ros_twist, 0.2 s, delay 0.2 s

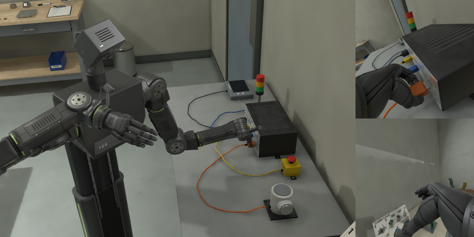R 452 -93 624, 52 66 -54, 85 -34 40, 81, tips 13 -10 103, 18 89 104, 3 90 105, -11 90 102, -24 88 86. L 212 662 60, 22 29 -93, 80 -61 0, 25, tips 12 -20 104, 20 -58 105, 5 -58 106, -8 -36 47, -19 -35 43. Base. Camera 1172 -607 1224, -64 55 -54, 68 73 -6

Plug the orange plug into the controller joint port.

right_twist: {linear: {x: -0.001, y: -0.002, z: 0.000}, angular: {x: 0.00, y: 0.00, z: 0.00}}
right_gripper: {position: 0.081}
right_thumb: {thumb_x: 0.000, thumb_y: 0.000, thumb_z: 0.000}
right_index: {index_x: 0.000, index_y: 0.000, index_z: 0.000}
right_middle: {middle_x: 0.000, middle_y: 0.000, middle_z: 0.000}
right_ring: {ring_x: 0.000, ring_y: 0.000, ring_z: 0.000}
right_little: {little_x: 0.000, little_y: 0.000, little_z: 0.000}
left_twist: {linear: {x: 0.026, y: 0.014, z: 0.002}, angular: {x: 0.00, y: 0.00, z: 0.10}}
left_gripper: {position: 0.009}
left_thumb: {thumb_x: 0.005, thumb_y: -0.002, thumb_z: -0.001}
left_index: {index_x: 0.001, index_y: 0.007, index_z: -0.001}
left_middle: {middle_x: 0.000, middle_y: 0.005, middle_z: -0.005}
left_ring: {ring_x: 0.000, ring_y: 0.000, ring_z: 0.000}
left_little: {little_x: -0.002, little_y: -0.006, little_z: -0.002}
cmd_vel: {linear: {x: 0.000, y: 0.000}, angular: {z: 0.00}}
